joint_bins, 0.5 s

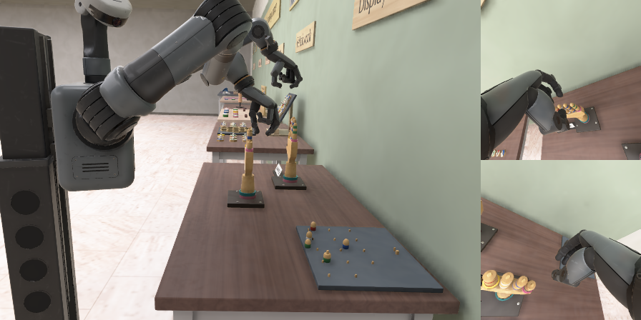R joints 126 43 -96 113 93 -89 124, 515 27 1001, 0 2 -100, 83 -55 -1, 21, tips 17 28 124, 25 65 125, 6 65 125, -13 41 67. L joints 98 65 -61 70 -98 85 -151, 658 196 1123, 0 0 -100, -100 -3 0, 14, tips 17 -25 107, 26 -68 110, 6 -44 75, -13 -40 67. Torso joints 510. Base. Camera 130 -974 1156, 29 93 -23, 96 -29 3

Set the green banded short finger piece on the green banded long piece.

113 181 97 173 96 141 140 54 128 128 128 128 128 128 128 128 128 128 128 128 128 128 128 128 128 128 128 38 128 128 128 128 128 128 128 128 128 128 128 128 128 128 128 128
